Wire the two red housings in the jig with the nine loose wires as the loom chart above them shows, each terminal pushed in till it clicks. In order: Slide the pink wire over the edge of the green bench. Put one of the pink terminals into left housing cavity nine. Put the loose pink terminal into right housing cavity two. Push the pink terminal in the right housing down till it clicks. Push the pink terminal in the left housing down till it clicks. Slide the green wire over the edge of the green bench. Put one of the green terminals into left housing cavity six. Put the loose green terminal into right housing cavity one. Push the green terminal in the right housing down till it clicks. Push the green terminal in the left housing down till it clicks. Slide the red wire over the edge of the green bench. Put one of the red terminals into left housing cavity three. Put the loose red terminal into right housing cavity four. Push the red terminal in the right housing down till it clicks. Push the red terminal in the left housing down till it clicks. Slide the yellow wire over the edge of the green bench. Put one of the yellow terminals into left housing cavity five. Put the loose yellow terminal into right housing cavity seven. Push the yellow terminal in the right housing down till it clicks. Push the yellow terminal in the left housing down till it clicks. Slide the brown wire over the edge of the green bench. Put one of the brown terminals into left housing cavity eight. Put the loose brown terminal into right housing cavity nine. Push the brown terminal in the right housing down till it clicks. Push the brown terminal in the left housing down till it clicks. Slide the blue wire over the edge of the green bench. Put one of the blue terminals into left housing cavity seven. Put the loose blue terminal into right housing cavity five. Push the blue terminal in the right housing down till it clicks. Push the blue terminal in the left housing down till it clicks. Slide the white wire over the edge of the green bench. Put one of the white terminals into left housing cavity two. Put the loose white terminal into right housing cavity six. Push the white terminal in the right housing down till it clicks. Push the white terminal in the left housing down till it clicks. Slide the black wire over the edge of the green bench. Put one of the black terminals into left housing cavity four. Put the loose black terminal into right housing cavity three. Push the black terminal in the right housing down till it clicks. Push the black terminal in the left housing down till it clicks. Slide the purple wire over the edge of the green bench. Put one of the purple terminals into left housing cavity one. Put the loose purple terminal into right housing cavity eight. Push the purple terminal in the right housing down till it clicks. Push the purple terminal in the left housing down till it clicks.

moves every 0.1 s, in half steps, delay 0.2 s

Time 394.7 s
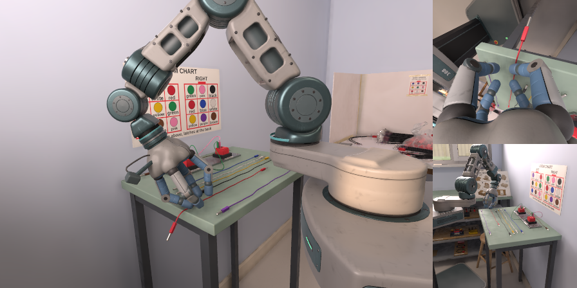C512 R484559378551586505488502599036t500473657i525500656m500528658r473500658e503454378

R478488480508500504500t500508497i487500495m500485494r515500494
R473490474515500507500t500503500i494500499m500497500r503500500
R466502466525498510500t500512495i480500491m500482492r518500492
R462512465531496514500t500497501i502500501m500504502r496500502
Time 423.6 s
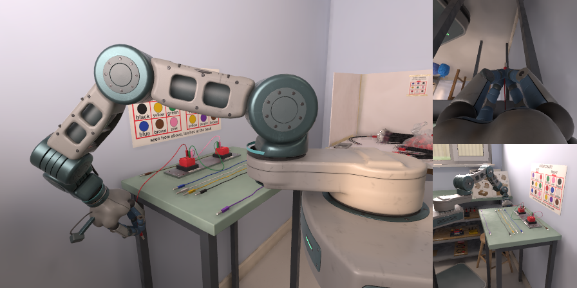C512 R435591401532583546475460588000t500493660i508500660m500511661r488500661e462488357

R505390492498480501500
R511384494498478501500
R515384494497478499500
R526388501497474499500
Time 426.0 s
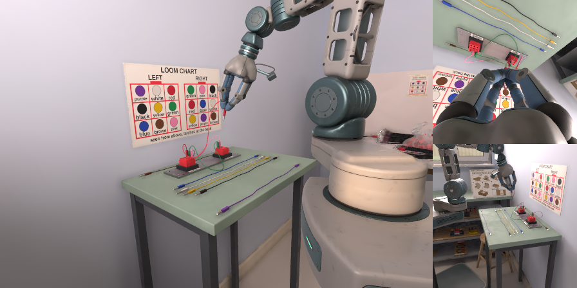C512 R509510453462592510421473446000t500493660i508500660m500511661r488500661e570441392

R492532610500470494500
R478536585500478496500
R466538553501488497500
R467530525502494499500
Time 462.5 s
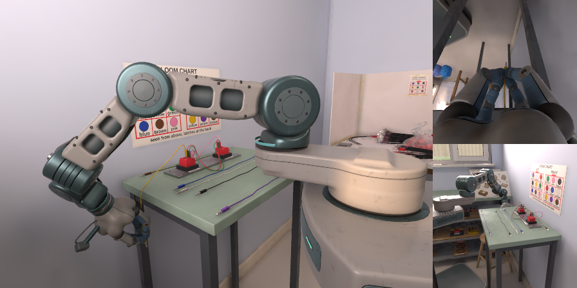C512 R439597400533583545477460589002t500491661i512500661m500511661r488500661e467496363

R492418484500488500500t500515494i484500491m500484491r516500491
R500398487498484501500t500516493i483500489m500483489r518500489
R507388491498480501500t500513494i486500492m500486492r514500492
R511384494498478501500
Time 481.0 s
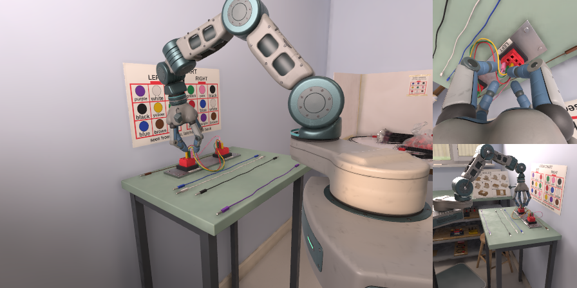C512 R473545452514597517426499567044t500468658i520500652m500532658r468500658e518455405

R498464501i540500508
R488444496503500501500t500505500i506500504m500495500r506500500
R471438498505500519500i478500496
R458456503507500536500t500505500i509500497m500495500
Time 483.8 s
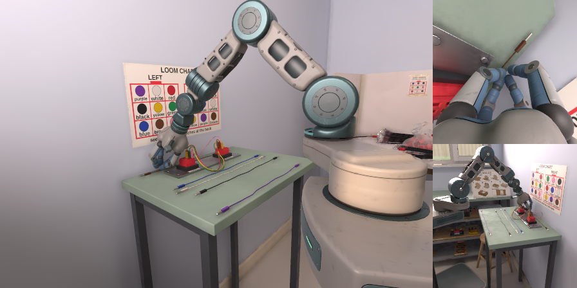C512 R446561453452583529446446564001t500491659i520500658m500510660r489500660e524459409

R455502442t500507498i495500500m500492497r510500497
R457502441i495500500m500492497
R460502442i494500500
R461504442i494500500
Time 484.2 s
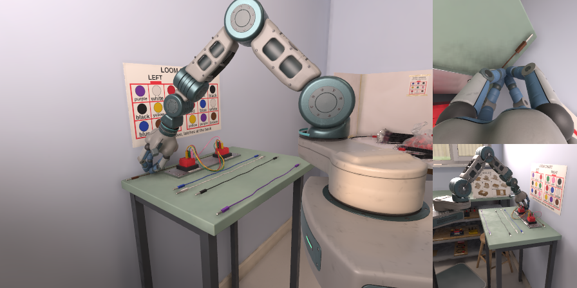C512 R437561442452583529446446564000t500492660i515500658m500510661r489500662e518458403

R461504440i493500499
R459504441i491500498
R463504447i490500498
R473504461
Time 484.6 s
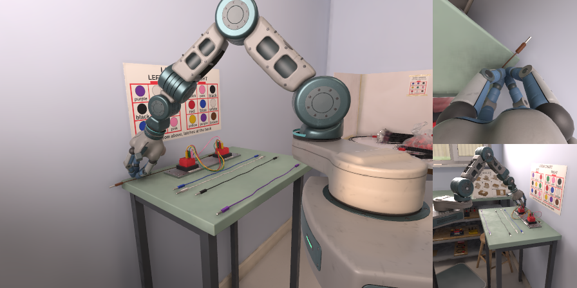C512 R429561431452583529446446564000t500492660i513500660m500510661r489500662e512459397

R481500471i489500497
R485492478t500521487i471500481m500469480r532500479
R483486478500508496500t500518489i475500484m500473483r529500482e489504481
R478486476504522488500t500505494i490500491m500489491r512500490
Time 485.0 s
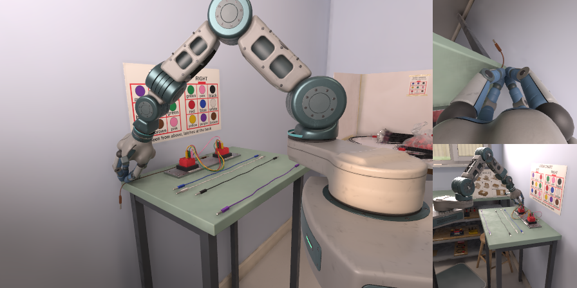C512 R424560424452583529445446564000t500492660i511500661m500509661r489500662e508459393

R474494469506532481500t500490497i507500496m500508496r493500495
R474502469508540476500t500485498i512500498m500515497r487500497
R480506473510544475500
R480508475512546474500r492500500
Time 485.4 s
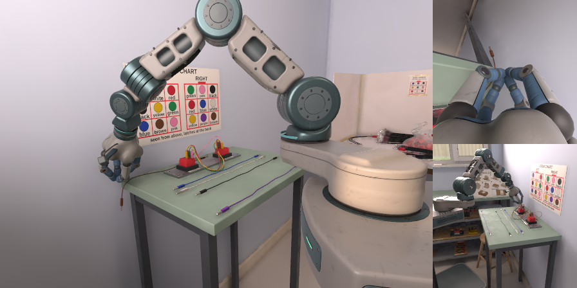C512 R419559418474587542455451575017t500481657i518500657m500517657r482500658e497463384

R480508475512546474500
R478508476510546475500
R483508478509538478500
R489508483507526485500
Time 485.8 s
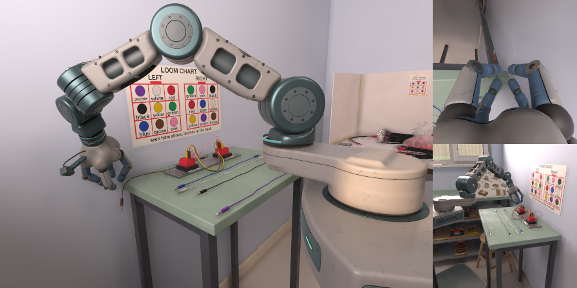C512 R416560414502586551471452583028t500477657i523500658m500523657r477500658e475476370

R493506488505518490500
R500502494504512494500
R502504495503504497500
hold
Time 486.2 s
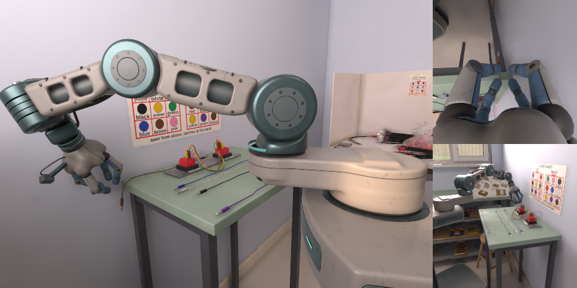C512 R415561411517584552479452585028t500477657i523500658m500524657r477500658e462491359

hold
hold
R501516502498500501500
R505532507496500501500
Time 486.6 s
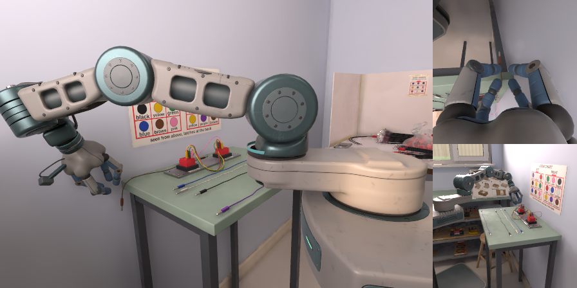C512 R415562411517584552479451585028t500477657i523500658m500524657r477500658e461491358

R509548512495500504500
R511554513493498505500e529502549
R517542517495498504500e529504545
R518524521497500503500t500505500i494500500m500495500r505500500e523494534
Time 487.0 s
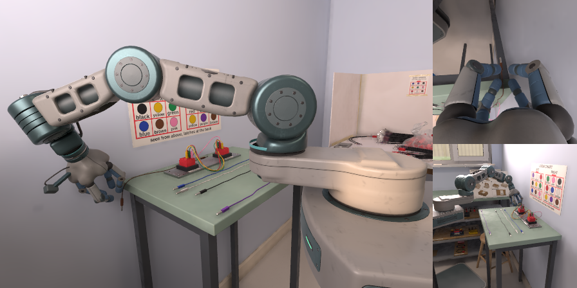C512 R417571413516585550480454586028t500477657i523500658m500524657r477500658e465491366

R514512516
R510506511t500505500i494500500m500495500r505500500
R505502507t500505500i494500500m500495500r505500500
R501500504t500505500i494500500m500495500r505500500
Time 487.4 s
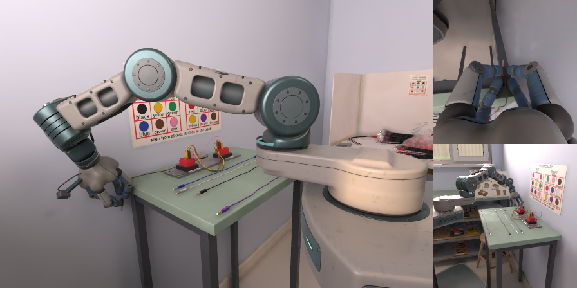C512 R420575417515586549480454587019t500481658i518500658m500519657r481500658e469490371

Rt500505500i494500500m500495500r505500500
Rt500505500i494500500m500495500r505500500
Rt500505500i494500500m500495500r505500500
Rt500506500i494500500m500495500r506500500
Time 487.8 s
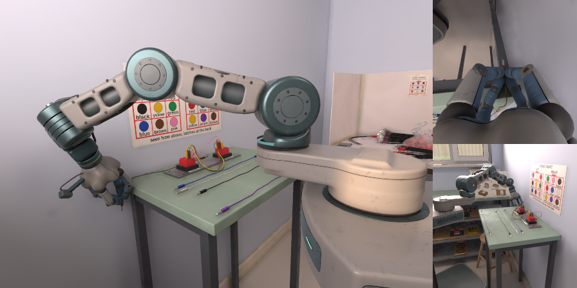C512 R420575417514586549480454587007t500488658i511500658m500514658r487500658e469490371

Rt500506499i492500498m500494499r507500499
Rt500508499i491500498m500493499r508500499
Rt500509498m500492498r509500498
Rt500509498m500491498r510500498
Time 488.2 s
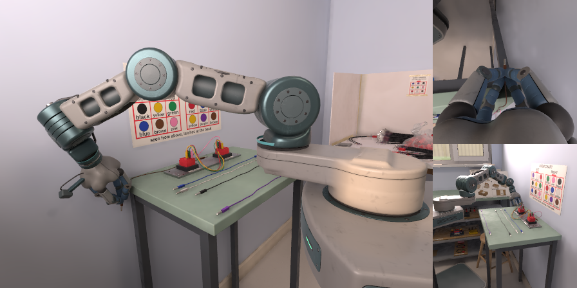C512 R420575417514586549480454587004t500489660i510500661m500513660r488500660e469490371

Rm500490498r510500497
Rt500511494i486500493m500488494r513500493
Rt500520489i474500485m500476486r526500485
Rt500527483i464500475m500466476r536500475
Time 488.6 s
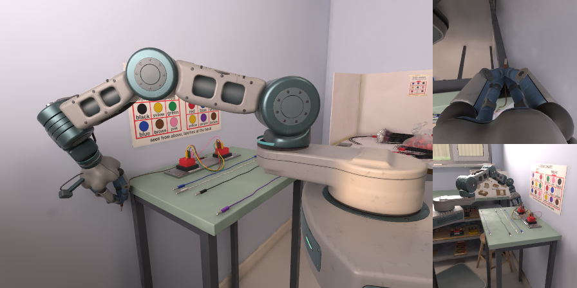C512 R420575417514586549480454587003t500490661i510500661m500512661r489500661e469490371

Rt500527483i463500474m500465475r537500474
R501496497500498500500t500526484i465500475m500467477r535500476
R507482491500492500500i464500474m500466476r535500475
R513464484502484499500t500527483i463500473m500465475r536500474
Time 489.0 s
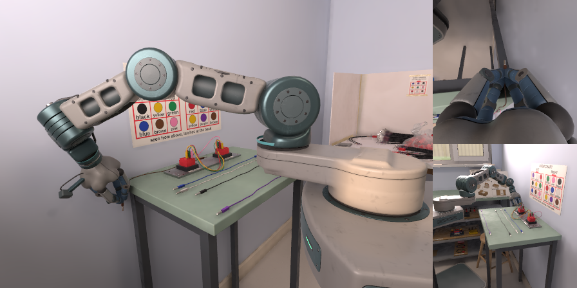C512 R420574417514586549480454587000t500491660i509500661m500510660r490500661e469489371

R519442476503476497500r537500474
R522428468503470497500
R525420465503466497500
R528418466503464497500t500526484i465500475m500468477r534500476
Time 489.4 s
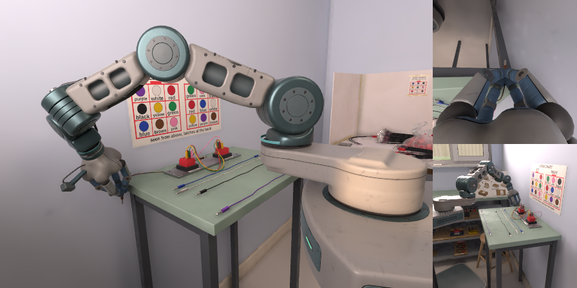C512 R424563412506585552465453581000t500491660i509500661m500510660r491500661e478477370

R528412466502460495500t500523487i469500480m500472482r530500481
R530404465504456494500t500522487i470500481r529500481
R532400467505452496500t500523486i469500479m500471481r530500480
R533400469505450496500t500524486i467500478m500470480r532500479
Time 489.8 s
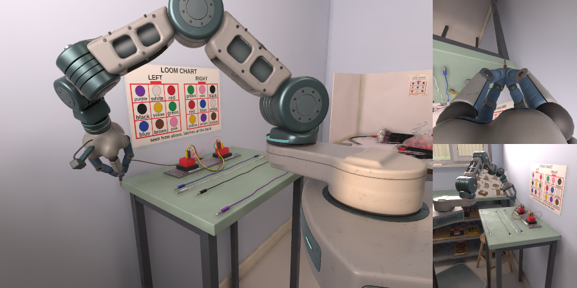C512 R429544405492584554441452565000t500491660i509500661m500510660r490500661e495460368

R533398469504450494500t500525485i466500477m500469479r533500478
R531398469506448493500i465500476m500468478r534500477
R531398467506448493500t500526484i464500475m500467477r535500476
R531400469505448496500t500527483i463500474m500466476r536500475
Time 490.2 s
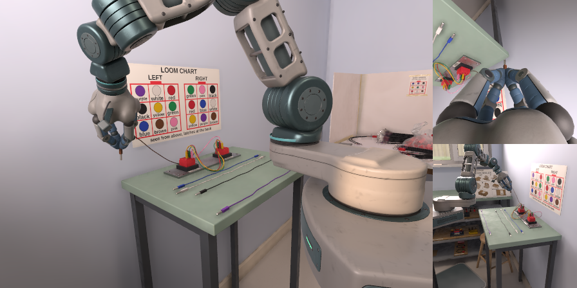C512 R436522397474582551420452536000t500491660i509500661m500510660r491500661e516447371

R531400469505446496500i462500473m500465475r537500474
R532398471506446493500i463500473r536500474
R529398470506448493500i463500474m500466476
R529398468505448496500i462500473m500465475
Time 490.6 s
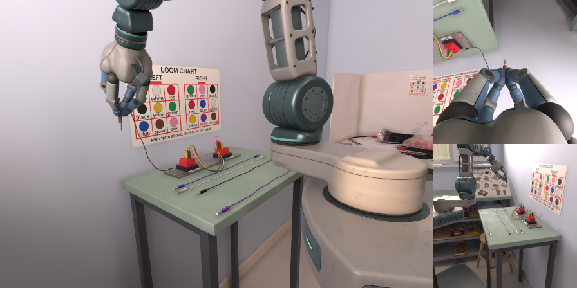C512 R443500391458581540411454499000t500491660i509500661m500510660r491500661e535441377

R529398468505450496500i465500475m500466476r536500475
R530404472504450494500i464500474m500465475r537500473
R536434487504450492500
R543470507504450492500
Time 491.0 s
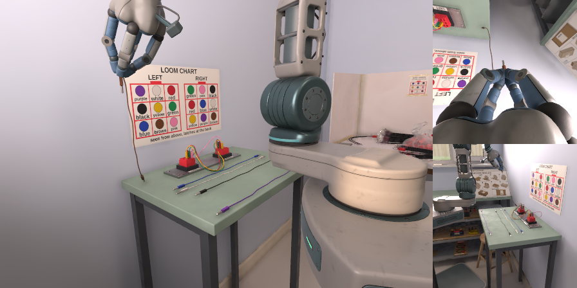C512 R449478384447581525417458463000t500492660i508500660m500510660r490500661e545441382

R545516530504460492500
R543554542501470491500i463500473
R543576546498476490500
R546582549498476490500
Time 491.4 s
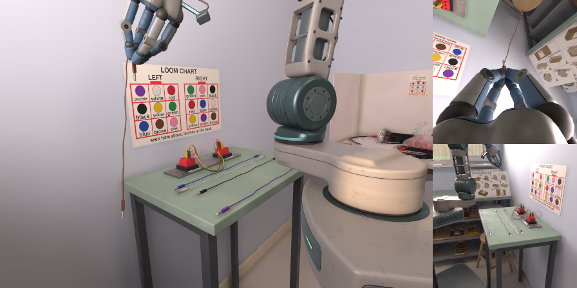C512 R459482389448585510431464437000t500492660i509500661m500510660r490500661e561442387

R547584551498474490500
R547584551497474491500
R544582554497474491500e508492505
R542580561498474490500
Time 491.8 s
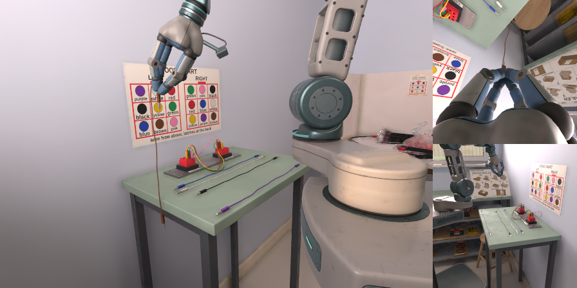C512 R468498398452588501440468426000t500492660i509500661m500510660r490500661e571441385

R535572572500474489500
R526562582501476491500
R517548592499478492500
R511536598499478492500
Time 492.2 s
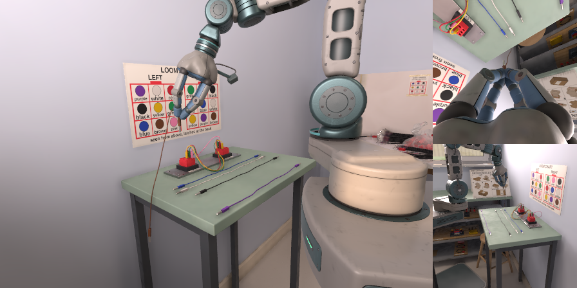C512 R476513413459591493453472416000t500492660i509500661m500510660r490500661e566441390

R502524604501478491500
R496518606502482493500
R491520597502484495500
R487526581500488496500
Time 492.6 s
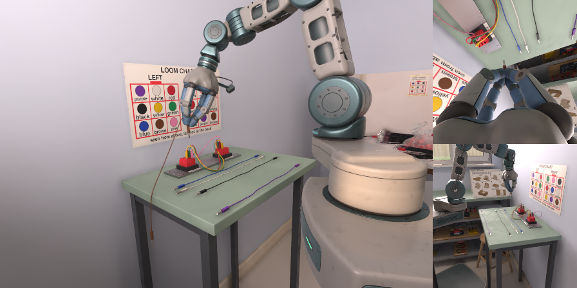C512 R477520438467593486467475409000t500492660i509500661m500510660r490500661e554444404

R484526555501492497500
R484524527
R490514508
hold
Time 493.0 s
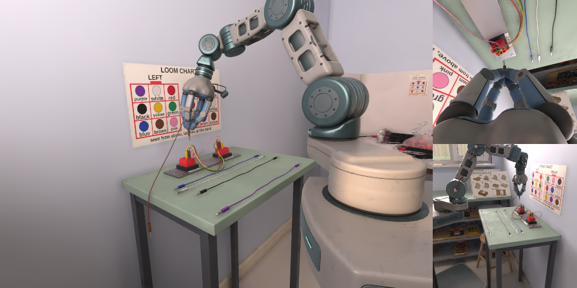C512 R474525448469594485472475407000t500492660i509500661m500510660r490500661e546450414

hold
hold
hold
R500500500
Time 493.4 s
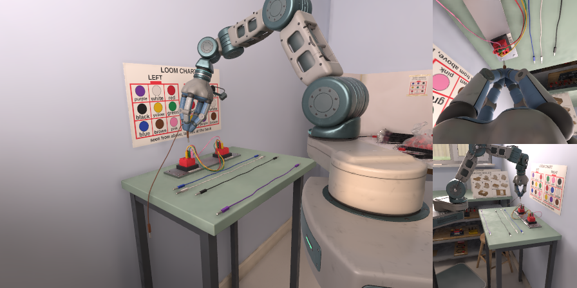C512 R474526448469594485472476407000t500492660i509500661m500510660r490500661e546450414

hold
R500506496503502501500
R503518484508502505500
R504530482513500506500
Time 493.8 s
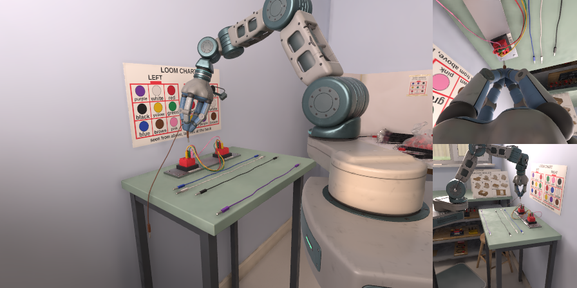C512 R474526447469594486471476407000t500492660i509500661m500510660r490500661e546450414

R505542490t500526484i464500475m500467477r535500476
R502548499t500527483i463500473m500466475r536500474
R500544504m500465475r537500474
R501532502e496512512
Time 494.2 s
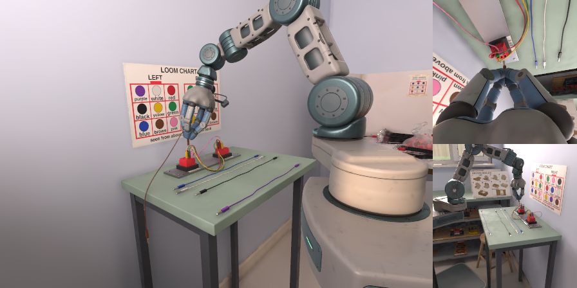C512 R475536445466594491472481406000t500492660i509500661m500510660r490500661e549449410

R499522503
R501518504
R499518503
R498514501
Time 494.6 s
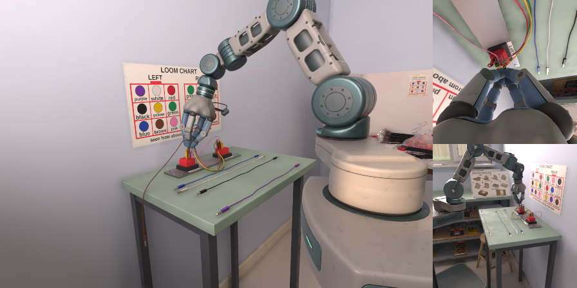C512 R475540446466594491472481406000t500492660i509500661m500510660r490500661e548450412

R500506500
hold
hold
hold
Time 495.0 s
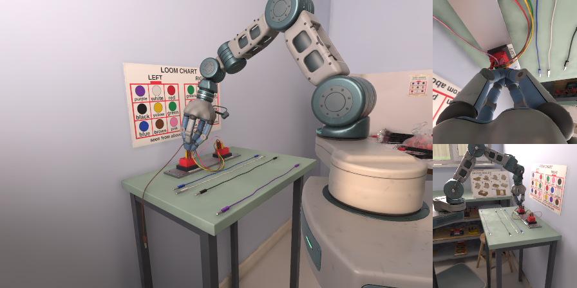C512 R475542446466594491472481406000t500492660i509500661m500510660r490500661e547451413

hold
hold
hold
hold
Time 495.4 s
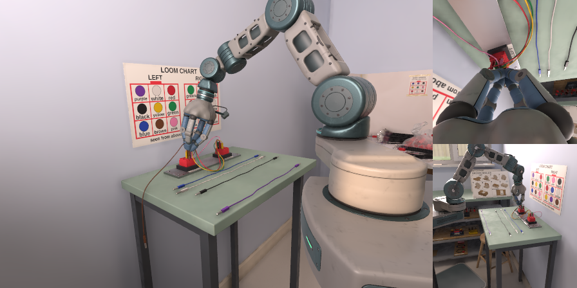C512 R475542446466594491472481406000t500492660i509500661m500510660r490500661e547451413

hold
hold
R499504503
R498508507
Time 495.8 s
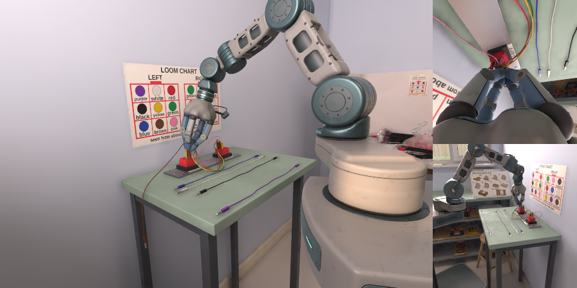C512 R475542446466594491472481406000t500492660i509500661m500510660r490500661e547451413

R498512507
R500514504m500466475r536500474
Rt500517488i474500481m500476483r526500482
Rt500499495i496500492m500497493r504500492
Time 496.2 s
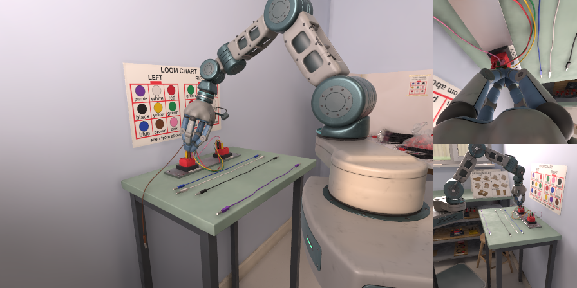C512 R474543447466594491472481406000t500492660i509500661m500510660r490500661e547452414

Rt500483499i512500496m500512497r488500496
Rt500484499i514500498m500514499r486500498
Rt500483501m500514500r486500499
Rt500483502m500507500r492500500
